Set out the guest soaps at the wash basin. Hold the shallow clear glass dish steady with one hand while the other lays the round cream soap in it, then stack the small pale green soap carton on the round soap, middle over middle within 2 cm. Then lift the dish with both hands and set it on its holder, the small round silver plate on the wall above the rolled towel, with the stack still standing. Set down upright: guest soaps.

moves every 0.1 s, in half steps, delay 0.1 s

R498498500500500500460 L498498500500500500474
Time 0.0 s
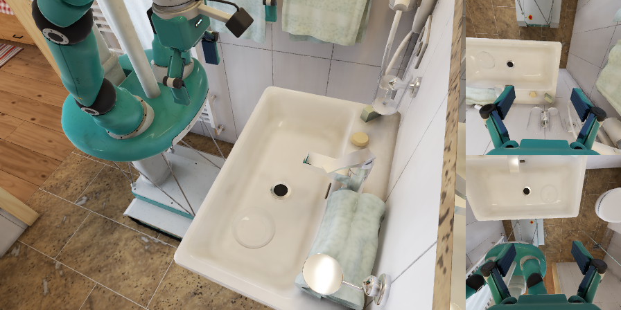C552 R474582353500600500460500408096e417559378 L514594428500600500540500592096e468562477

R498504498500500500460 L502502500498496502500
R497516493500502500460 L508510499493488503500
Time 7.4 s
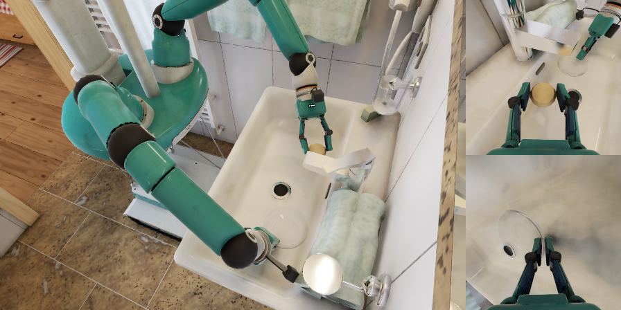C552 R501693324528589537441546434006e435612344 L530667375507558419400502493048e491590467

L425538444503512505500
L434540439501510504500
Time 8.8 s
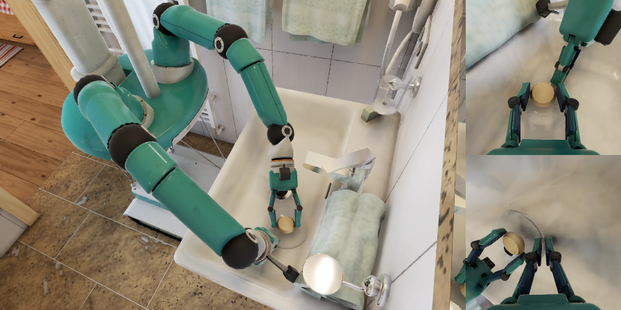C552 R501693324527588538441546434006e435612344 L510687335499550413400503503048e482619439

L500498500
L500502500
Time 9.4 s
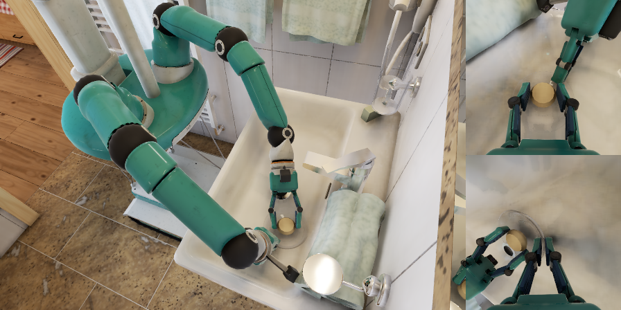C552 R501693324527588538441546434006e435612344 L511690335499550413400503503048e482622439

L500516502
L500510500
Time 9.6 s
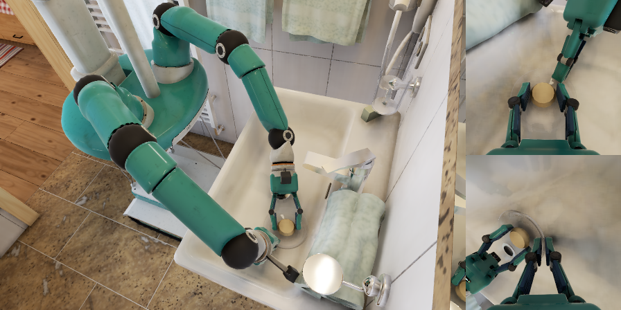C552 R501693324527588538441546434006e435612344 L511692335498550413400502503048e482624439

L500504500
hold
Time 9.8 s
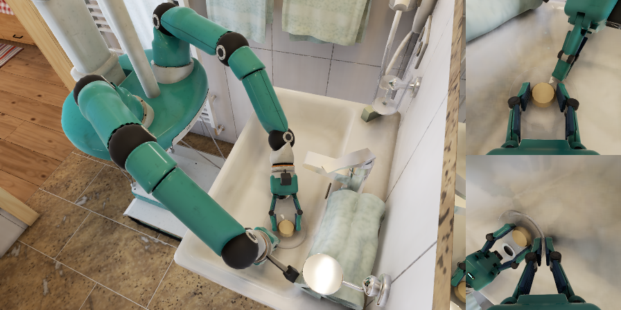C552 R501693324527588538441546434006e435612344 L511693335498550413400502503048e482625439

hold
hold
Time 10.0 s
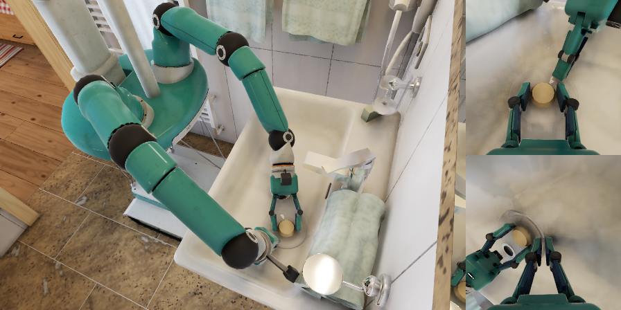C552 R501693324527589538441546434006e435612344 L511693335498550413400502503048e482625439

hold
hold
L500500500
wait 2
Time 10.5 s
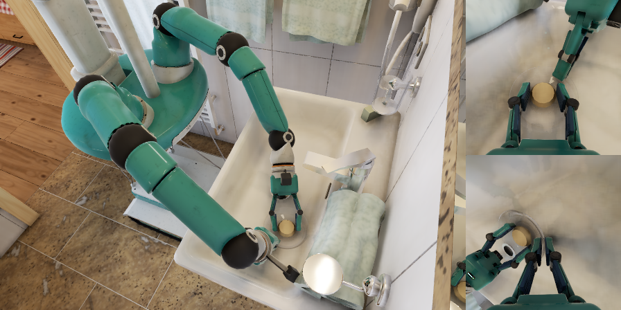C552 R501693324527589538441546434006e435612344 L511693335498550413400502503048e482625439

L498500500500500500510
hold
hold
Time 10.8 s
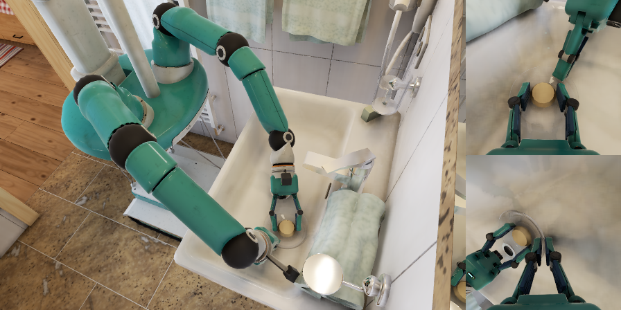C552 R501693324527589538441546434006e435612344 L511693335498550413400502503049e482625439

hold
hold
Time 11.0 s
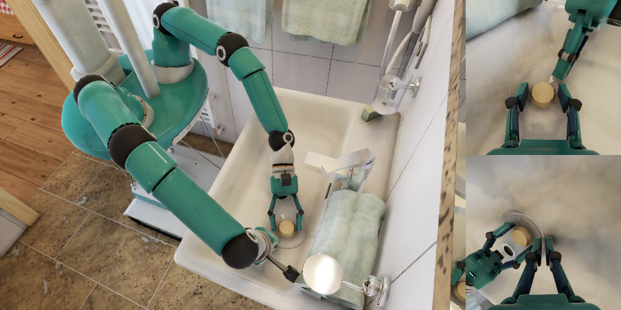C552 R501693324527588538441546434006e435612344 L511693335498550413400502503059e482625439

hold
L500496502
L500492502
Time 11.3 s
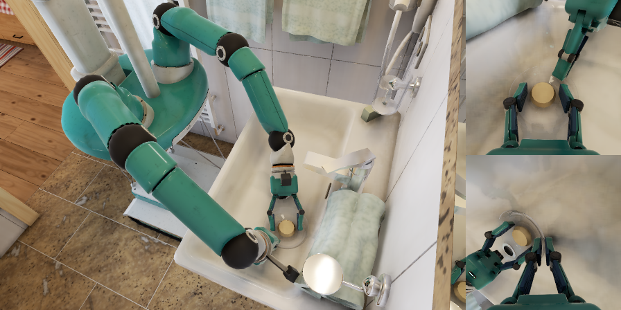C552 R501693324527588538441546434006e435612344 L511693335498550413400502503059e482625439

L499484506
L499468514
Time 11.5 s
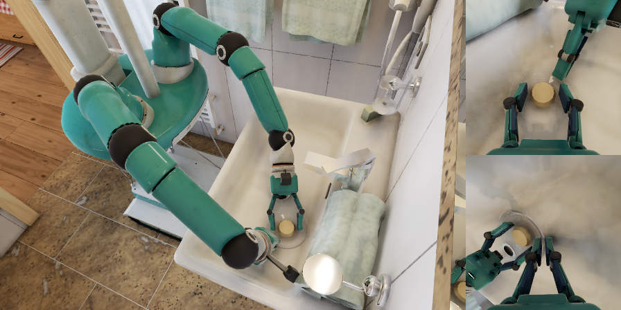C552 R501693324527588538441546434006e435612344 L511692336498550413400502503059e482624439

L500456524
L498450542498500502500
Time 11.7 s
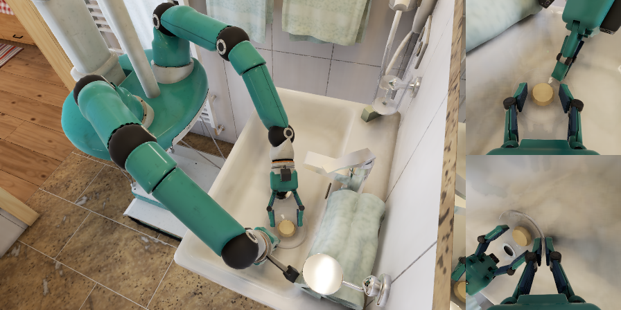C552 R501693324527588538441546434006e435612344 L511688338498550413400502503059e483618441

L497450562
L502454580498498502500
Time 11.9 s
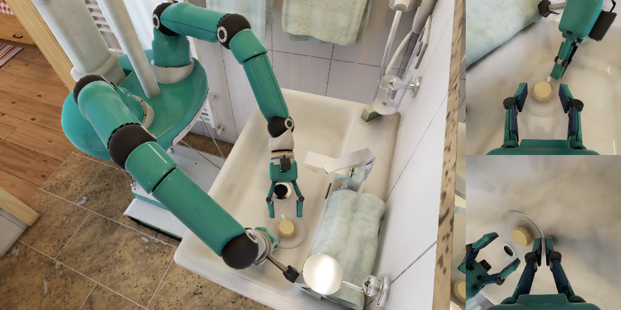C552 R501693324527588538441547434006e435612344 L511682345498549413400501503059e485609445

L506460591496494501500
L511462596496492501500
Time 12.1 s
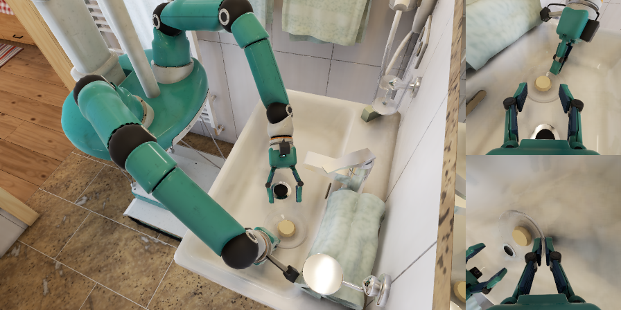C552 R501693324527588538441546434006e435612344 L512678354500547412400501500059e488601452

L519462597496490499500
L527464594496488497500
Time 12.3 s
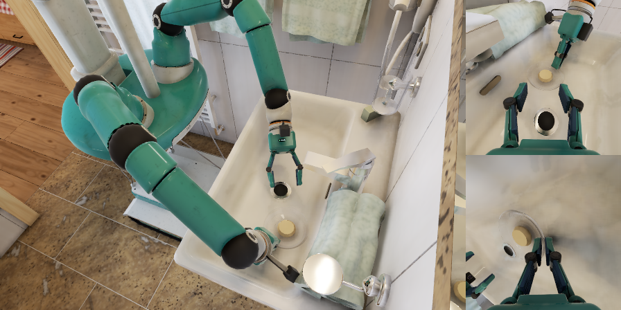C552 R501693324527588538441546434006e435612344 L514674364504546411400501496059e490595460

L534466592496486497500
L541468589496484497500
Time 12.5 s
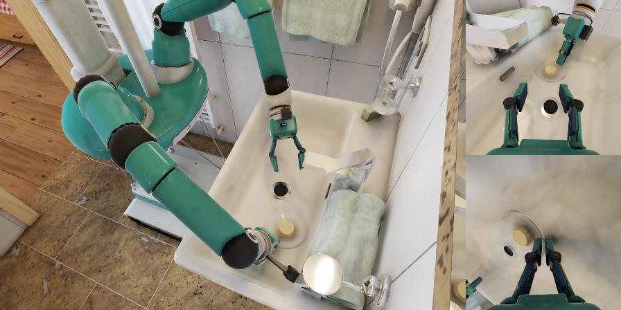C552 R501693324527588538441546434006e435612344 L517671374509545411400502491059e491590467

L547468588496484499500
L554470585496484499500
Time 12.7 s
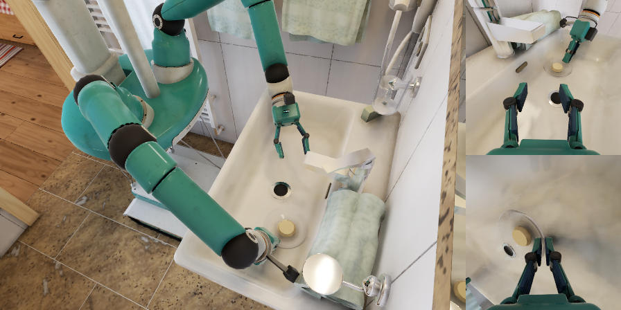C552 R501693324527588538441546434006e435612344 L522668383515543411401503485059e492586474

L560472582496484499500
L565476579494484501500
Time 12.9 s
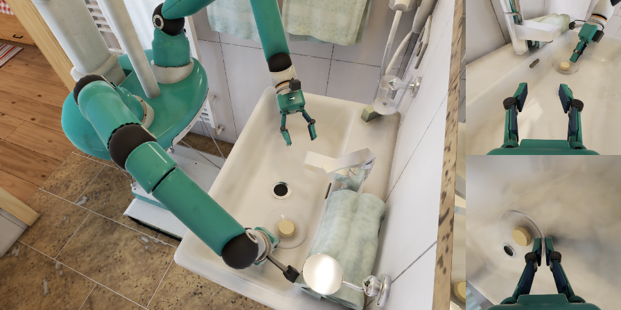C552 R501693324527588538441546434006e435612344 L529665392520542412402503479059e493584481

L570478576494484501500
L575482571496484501500
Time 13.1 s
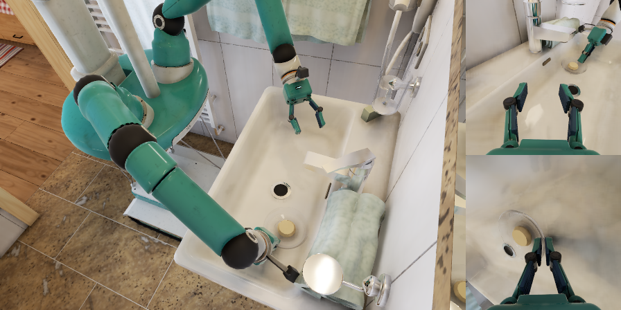C552 R501693324527588538441546434006e435612344 L536663400525540412404502473059e494583487

L580484565496486501500
L584490562496488501500
